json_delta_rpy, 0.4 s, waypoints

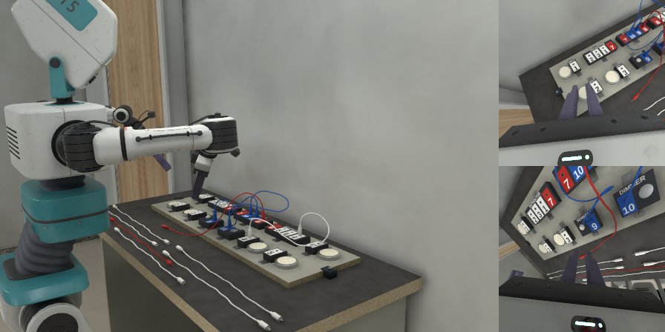R 472 45 140, -5 46 -89, -64 -69 -33, 19. L 501 338 179, 53 -23 -82, -40 -92 0, 19. Base. Camera -234 -1322 554, 55 81 -21, 82 -56 -3

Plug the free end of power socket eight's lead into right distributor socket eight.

{"right": {"position": {"x": -45.9, "y": 64.5, "z": -21.7}, "rotation": {"roll": 9.1, "pitch": 18.7, "yaw": -13.5}}, "left": {"position": {"x": 0.0, "y": 0.0, "z": 0.1}}}
